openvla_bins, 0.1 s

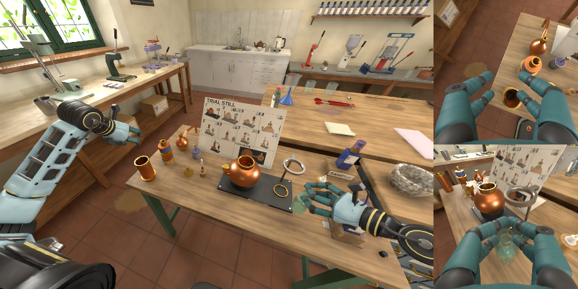R 298 152 468, -48 -19 86, 85 -33 40, 0, tips 19 -2 128, 19 9 128, -19 19 131, -19 -18 130. L -346 -22 586, 1 24 97, 100 1 -1, 40, tips 19 28 131, 19 -28 131, -19 -28 131, -19 28 131. Base. Head 16 41. Camera 588, 0 -75 -66

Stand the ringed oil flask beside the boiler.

128 128 136 129 129 129 0 128 128 128 128 128 128 128 128 128 128 128 128 128 128 128 128 128 128 91 128 128 128 128 128 128 128 128 128 128 128 128 128 128 128 128 128
